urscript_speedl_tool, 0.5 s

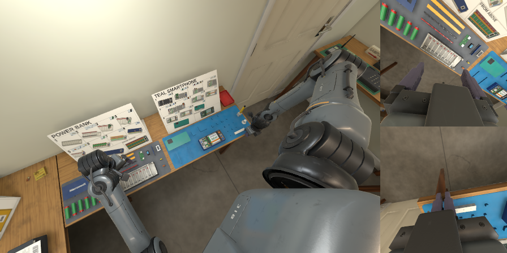R 392 889 339, 0 100 0, -90 0 -44, 9. L -317 680 79, 0 100 0, 62 0 79, 94. Base. Head -52 66. Camera 902, 0 91 41, 100 0 0

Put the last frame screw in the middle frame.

speedl(in_tool([0.000, 0.000, 0.000, 0.00, 0.00, -0.01]), a=5) # right
rq_move(233) # right
speedl(in_tool([0.000, 0.000, 0.000, 0.00, 0.00, 0.00]), a=5) # left
rq_move(0) # left
set_base([0.000, 0.000, 0.000])
set_head([0.00, 0.00])
